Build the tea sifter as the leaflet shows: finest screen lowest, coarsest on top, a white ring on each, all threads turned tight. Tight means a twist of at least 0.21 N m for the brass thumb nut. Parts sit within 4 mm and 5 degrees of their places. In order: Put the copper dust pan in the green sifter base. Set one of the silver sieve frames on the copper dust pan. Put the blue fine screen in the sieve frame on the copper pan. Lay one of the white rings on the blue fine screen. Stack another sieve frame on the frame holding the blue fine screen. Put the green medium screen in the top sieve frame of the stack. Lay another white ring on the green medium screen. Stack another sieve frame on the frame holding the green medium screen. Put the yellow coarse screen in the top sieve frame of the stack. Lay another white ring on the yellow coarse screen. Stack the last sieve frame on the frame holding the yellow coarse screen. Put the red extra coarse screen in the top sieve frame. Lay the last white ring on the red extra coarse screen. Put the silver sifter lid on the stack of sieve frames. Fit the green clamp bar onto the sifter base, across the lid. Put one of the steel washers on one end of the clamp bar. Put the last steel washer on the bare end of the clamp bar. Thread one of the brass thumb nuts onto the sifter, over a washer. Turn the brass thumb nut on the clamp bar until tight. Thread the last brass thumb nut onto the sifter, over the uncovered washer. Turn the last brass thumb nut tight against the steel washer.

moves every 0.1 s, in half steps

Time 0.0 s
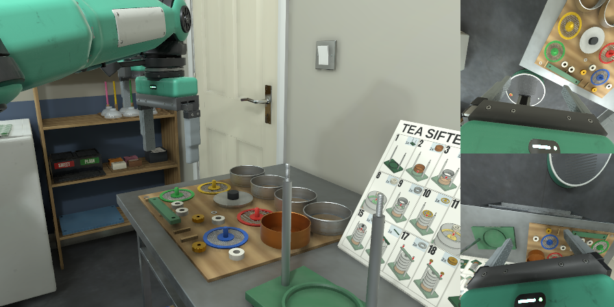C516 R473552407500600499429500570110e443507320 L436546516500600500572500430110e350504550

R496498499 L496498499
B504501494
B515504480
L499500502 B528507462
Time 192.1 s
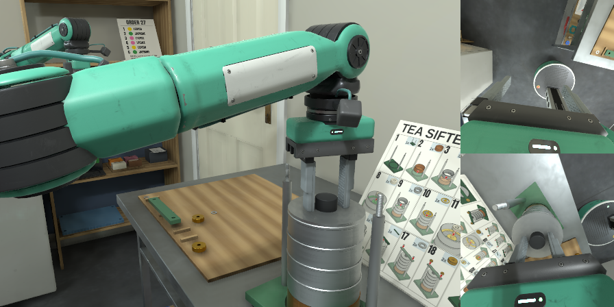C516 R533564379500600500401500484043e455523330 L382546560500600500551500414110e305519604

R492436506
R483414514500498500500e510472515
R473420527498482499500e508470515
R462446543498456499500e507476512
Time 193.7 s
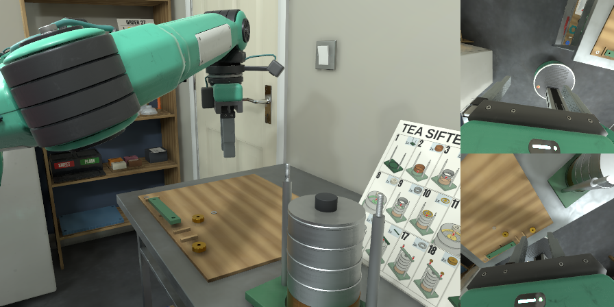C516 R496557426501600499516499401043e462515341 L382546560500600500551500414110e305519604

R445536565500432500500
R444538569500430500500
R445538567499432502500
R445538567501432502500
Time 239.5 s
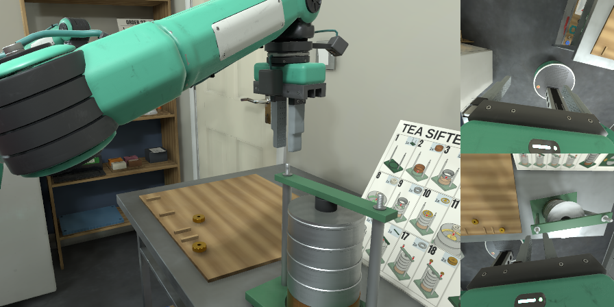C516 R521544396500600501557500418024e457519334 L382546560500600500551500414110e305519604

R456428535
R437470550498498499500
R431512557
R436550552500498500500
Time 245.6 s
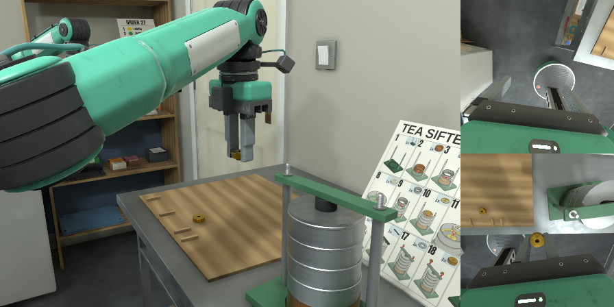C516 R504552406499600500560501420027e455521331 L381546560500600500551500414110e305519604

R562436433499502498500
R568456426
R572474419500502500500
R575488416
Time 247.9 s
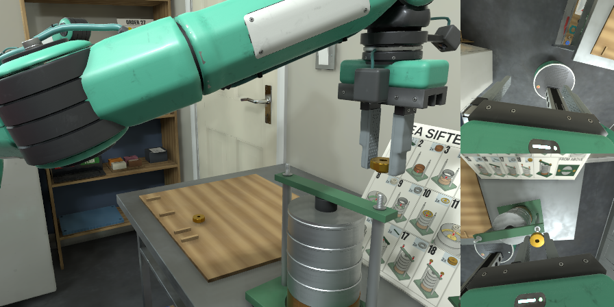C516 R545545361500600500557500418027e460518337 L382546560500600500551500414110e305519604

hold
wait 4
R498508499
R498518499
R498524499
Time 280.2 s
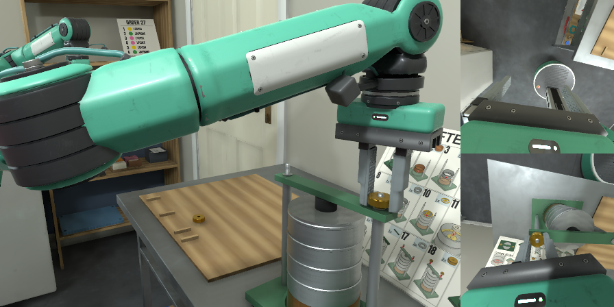C516 R546558361500600500429500570026e459523335 L382546560500600500551500414110e305519604

R498498499500514500500
hold
R498496499
R498496499500490500500
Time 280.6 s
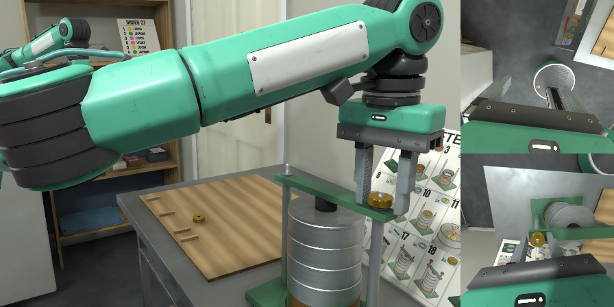C516 R546558361500600500433500575040e459523335 L382546560500600500551500414110e305519604

R498496501500452500500
R498498501500412500500
R498498499500392500500
R496498499498388499500e501494502
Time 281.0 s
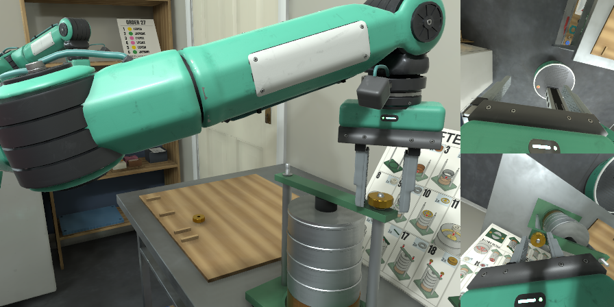C516 R546558361499600500404499530040e459523335 L382546560500600500551500414110e305519604

R496496501499386498500
R496496501501388498500
R498498499500388500500
R498498499500386500500
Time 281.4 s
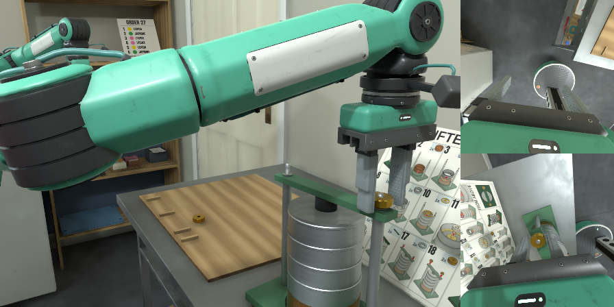C516 R546558361500600500414500449040e459523335 L382546560500600500551500414110e305519604

R498498501500386500500
R498496501501386498500e501494502
R498496501501386498500
R496496499499386498500
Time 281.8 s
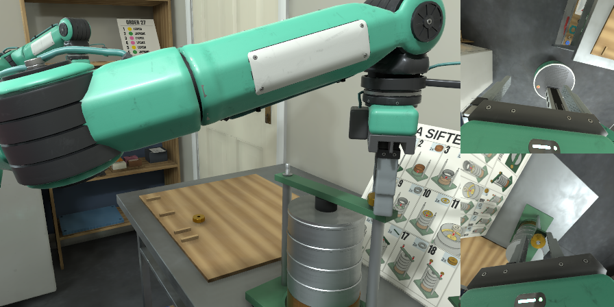C516 R546557361500600500480500402040e459523335 L382546560500600500551500414110e305519604

R496498499498386499500
R498498499500388500500
R498498501500386500500
R498498501501386498500e503494503
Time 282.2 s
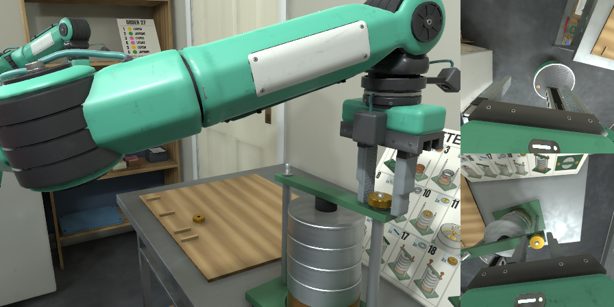C516 R546558361499600500560500420040e459523335 L382546560500600500551500414110e305519604

R498496501501386498500
R498496499501386498500
R496498499498386499500
R496498499498388499500
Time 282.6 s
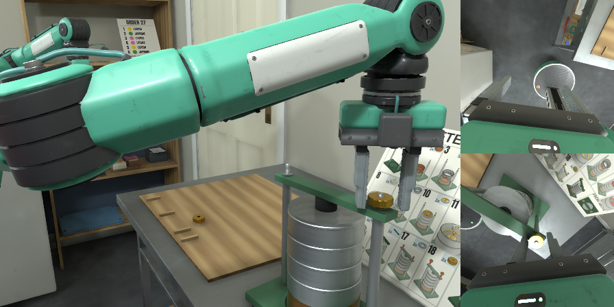C516 R546558361500600500600500491040e459523335 L382546560500600500551500414110e305519604

R498496501500386500500
R498496501500386500500e503494505
R498498501500386500500
R498496501500386500500
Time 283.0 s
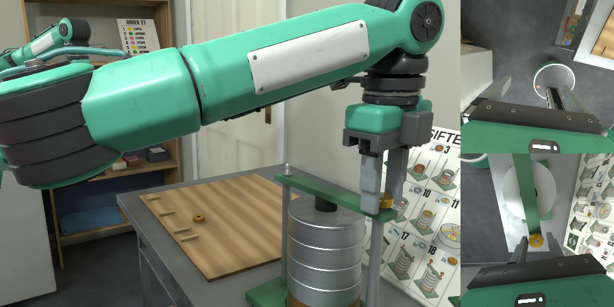C516 R546557361500600500574500567040e459523335 L382546560500600500551500414110e305519604

R498498499500386500500
R498498499501394498500
R496498499501428498500
R496496501498462499500
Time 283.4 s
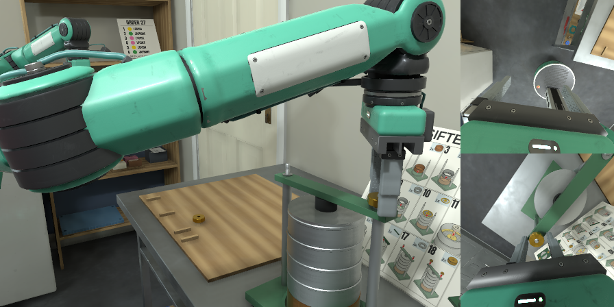C516 R546558361500600500511500599040e459523335 L382546560500600500551500414110e305519604

hold
R498498501500498500500
hold
R498498499500500500460
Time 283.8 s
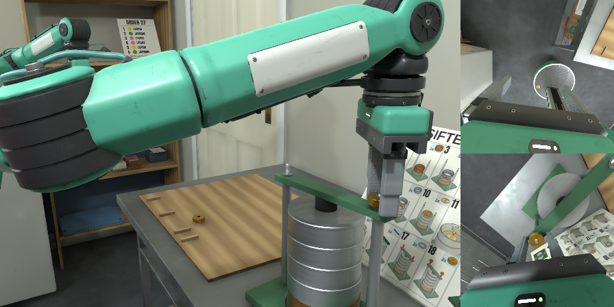C516 R546558361500600500505500600040e459523335 L382546560500600500551500414110e305519604

hold
hold
hold
hold
hold
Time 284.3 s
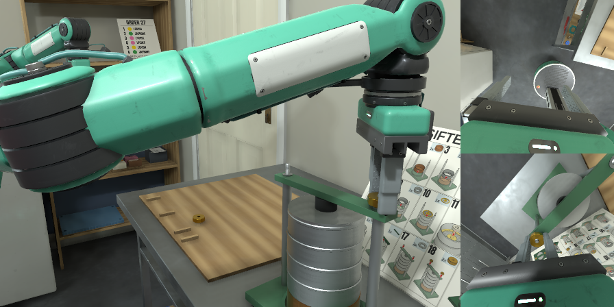C516 R546558361500600500505500600026e459523335 L382546560500600500551500414110e305519604

R498496501500544500500
R498496501500588500500e498494501
R497496503500606500500
R497496503500606500500
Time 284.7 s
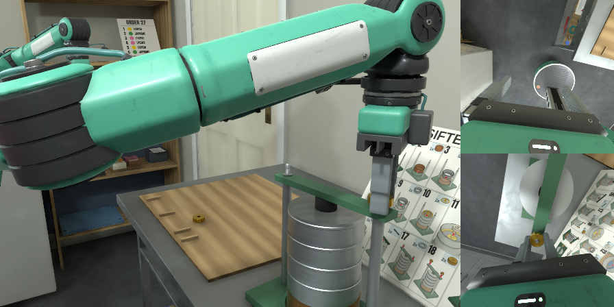C516 R546558361500600500561501579026e459523335 L382546560500600500551500414110e305519604

R497496503500608500500
R497496503502608501500
R498496506502608501500
R498496506500608500500e503494505
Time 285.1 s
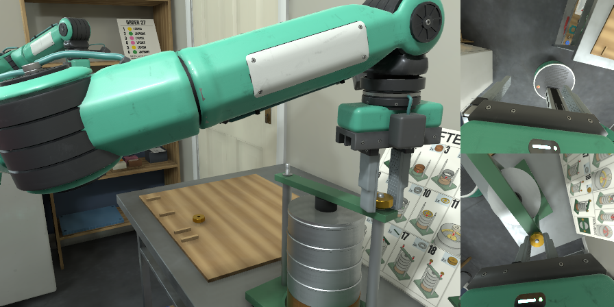C516 R546558360500600500599500511026e459523335 L382546560500600500551500414110e305519604

R500496506500608500500
R500496506502608501500
R503496505502608501500
R503496505501608498500
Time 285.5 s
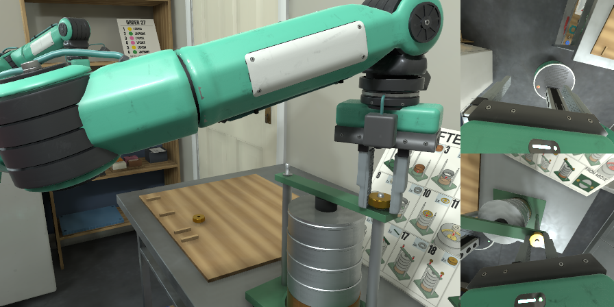C516 R545558361499600499578500437026e459523335 L381546560500600500551500414110e305519604

R503496505501608498500
R505496506501608498500e505492506
R505496504501608498500
R505496504501608498500
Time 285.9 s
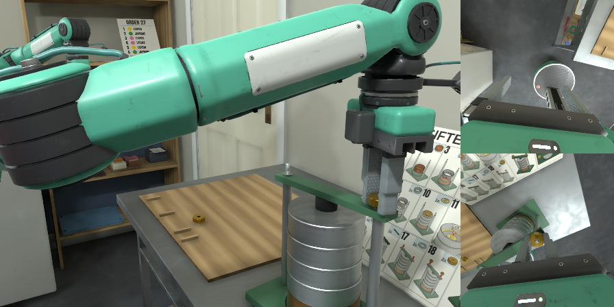C516 R545558361499600500510500400026e459523335 L381546560500600500551500414110e305519604

R506498502501608498500
R506498502501608498500
R506498500501608498500
R506496500501608498500e505492506
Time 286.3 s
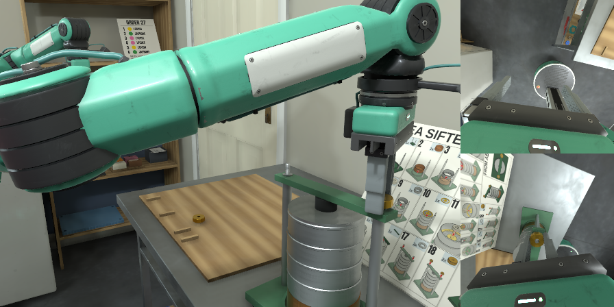C516 R545558361499600500436499423026e459524335 L381546560500600500551500414110e305519604

R504496499500608500500
R504496499500608500500
R504496499500608500500
R503496497500606500500
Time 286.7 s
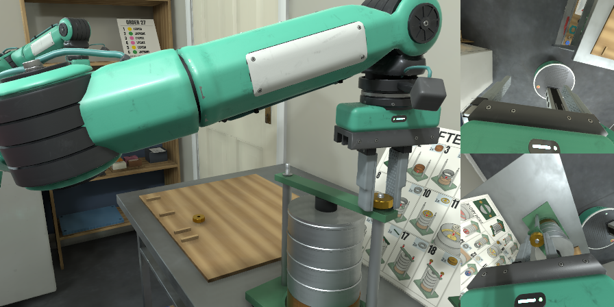C516 R545558362499600500400499491026e459523335 L381546560500600500551500414110e305519604

R503496497500608500500
R501496498500604500500
R501496498500572500500e505492506
R501496498500536500514
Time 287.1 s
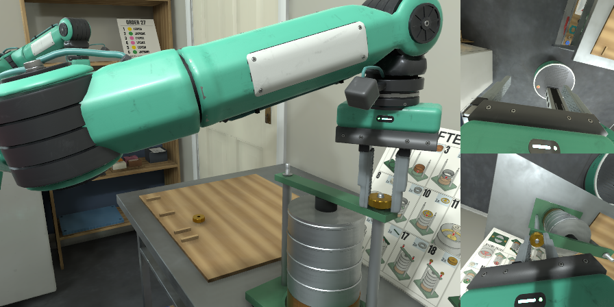C516 R546558361500600500414500551026e459523335 L382546560500600500551500414110e305519604

R499496498500514500500
hold
R498498499
R498498499500492500500
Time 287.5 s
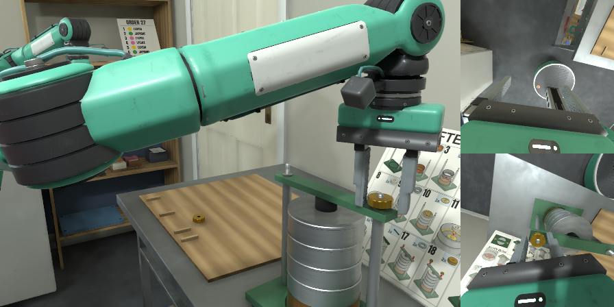C516 R546558361500600500415500553040e459523335 L382546560500600500551500414110e305519604

R498498501500456500500
R498496501500418500500
R498496501501398498500
R496498499501394498500
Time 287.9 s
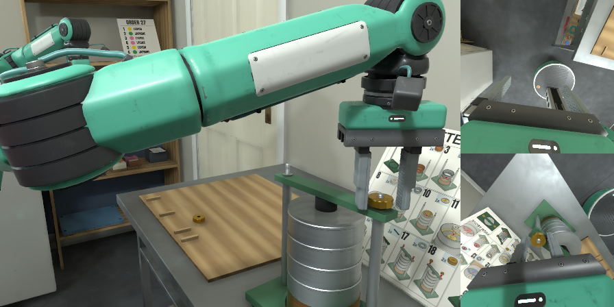C516 R546558361500600500400500497040e459523335 L382546560500600500551500414110e305519604

R496498499498396499500
R498498499498394499500e503494505
R498496501501394498500
R496496501501396498500
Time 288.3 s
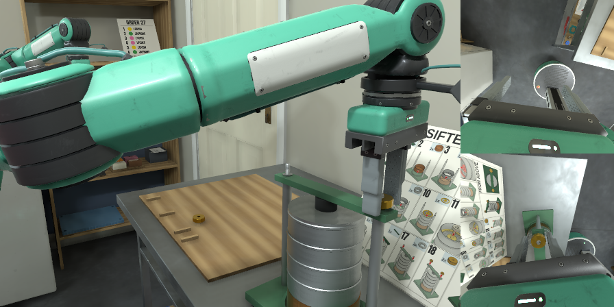C516 R546558361500600500431500428040e459523335 L382546560500600500551500414110e305519604

R496498501500396500500
R498498499498394499500
R498498499501396498500
R498496501501394498500e500494500
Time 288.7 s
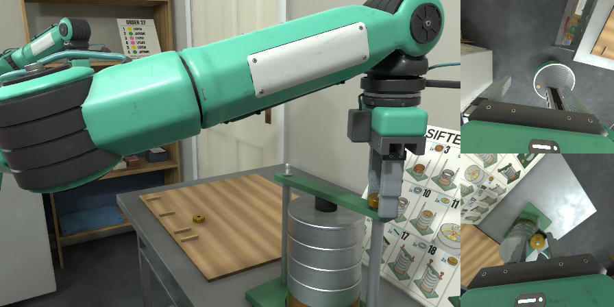C516 R546558361500600500501500400040e459524335 L382546560500600500551500414110e305519604

R498496501500394500500
R498498499498396499500
R498500499500394500500
R498496501500394500500
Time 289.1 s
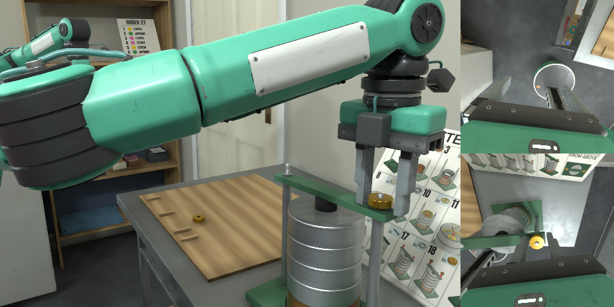C516 R546558361499600500571500430040e459523335 L382546560500600500551500414110e305519604

R496496501501396498500
R496498501501396498500
R498498499500396500500e501494504
R498498499500394500500
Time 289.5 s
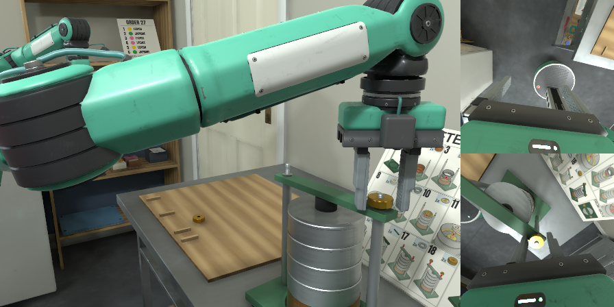C516 R546558361500600500600500499040e459523335 L382546560500600500551500414110e305519604

R498496499500394500500
R496498499498396499500
R498498501499396498500
R498496501501400498500
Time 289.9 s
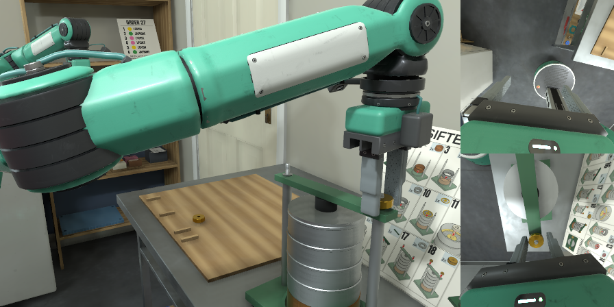C516 R546558361500600500572500569040e459523335 L382546560500600500551500414110e305519604

R498496501500432500500
R498498499500466500500
R498498499500488500500
hold
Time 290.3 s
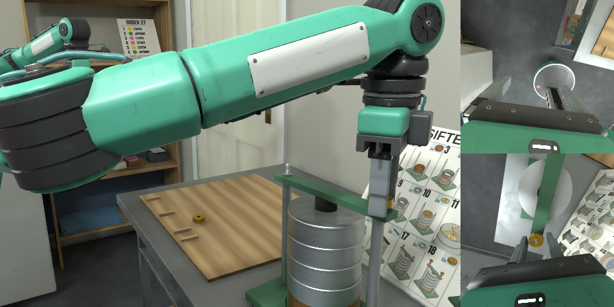C516 R546558361500600500553500585040e459524335 L382546560500600500551500414110e305519604

hold
R496496501500500500460
hold
hold
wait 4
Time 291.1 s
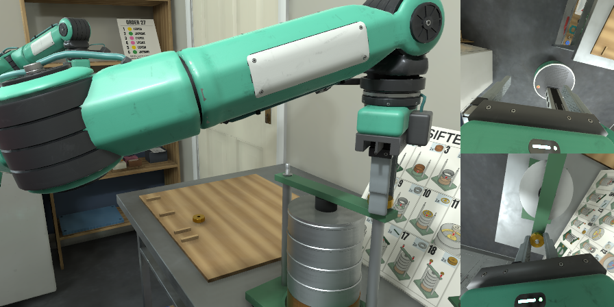C516 R546558361499600500554500584026e459524335 L382546560500600500551500414110e305519604

hold
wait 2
R499498502500510500500
R499498502500522500500
R499498502500532500500
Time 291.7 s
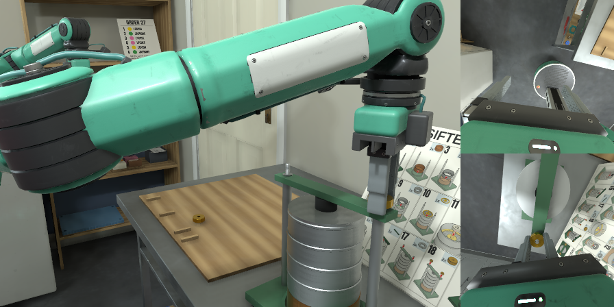C516 R546558361499600500562500579026e459524335 L381546560500600500551500414110e305519604

R499498502500534500500e499492502
R499498502500536500500
R499498502500538500500
R499498502500538500500
